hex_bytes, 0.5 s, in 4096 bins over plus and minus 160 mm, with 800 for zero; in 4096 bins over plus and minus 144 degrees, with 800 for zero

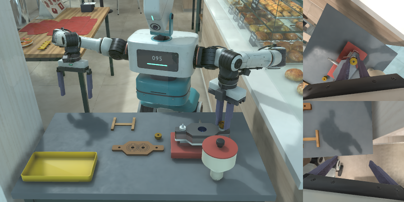R -373 693 1213, -3 99 -13, -97 0 23, 128. L 251 665 913, 0 100 0, 64 0 -77, 27. Base. Camera 788, -1 52 85, 100 3 0

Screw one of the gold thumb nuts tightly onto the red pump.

80080080080080080000080D7FD8027F97FEB51DFF800800800
